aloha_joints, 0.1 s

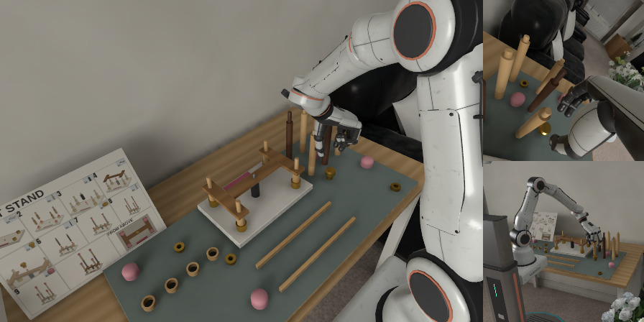R joints 24 22 110 -64 59 92, 515 -331 153, -1 2 -100, -17 -98 -2, 52, tips 22 30 177, 34 103 178, 9 103 178, -14 57 94, -30 56 85. Torso joints 496. Base. Camera 84 351 781, 62 -45 -65, -65 -76 -9
[0.411, 0.380, 1.917, -1.115, 1.036, 1.614, 0.38, 0.022, 0.030, 0.177, 0.034, 0.103, 0.178, 0.009, 0.103, 0.178, -0.014, 0.057, 0.094, -0.030, 0.056, 0.085, 0.496, 0.000, 0.000, 0.000]

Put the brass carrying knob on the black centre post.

[0.433, 0.438, 1.960, -1.185, 0.909, 1.731, 0.38, 0.022, 0.029, 0.177, 0.034, 0.103, 0.178, 0.009, 0.103, 0.178, -0.014, 0.057, 0.093, -0.030, 0.056, 0.085, 0.496, 0.000, 0.000, 0.000]
